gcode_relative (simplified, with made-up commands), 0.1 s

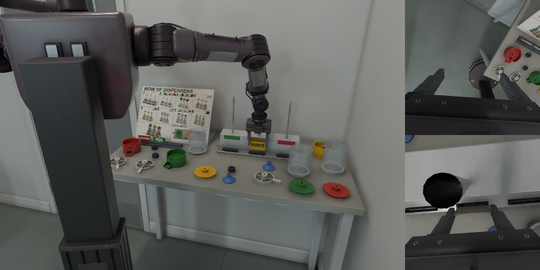R 409 -621 930, 13 -5 -99, -34 -94 1, 69. L 558 248 1260, 0 0 -100, 0 -100 0, 110. Base. Camera -769 -277 1491, 92 -6 -39, -8 -100 -2

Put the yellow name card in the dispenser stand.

T1 G91 G1 X-0.1 Y0.3 Z-2.6 A0.0 B0.0 C0.0 S65.6
